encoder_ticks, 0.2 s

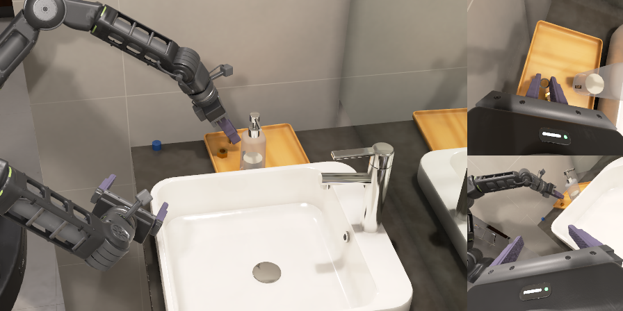R joints 7 1 -13 130 58 65 74, 431 -105 193, 27 89 -36, 82 -41 -39, 110. L joints 12 38 13 86 131 -35 32, 702 259 47, 48 4 -88, 9 -100 0, 22. Torso joints 529. Camera 383 -1317 1247, 16 77 -62, 98 -18 2
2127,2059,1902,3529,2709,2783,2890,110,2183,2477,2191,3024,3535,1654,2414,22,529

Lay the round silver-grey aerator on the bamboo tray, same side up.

2127,2060,1901,3529,2709,2783,2890,110,2182,2496,2188,3005,3529,1660,2416,0,529
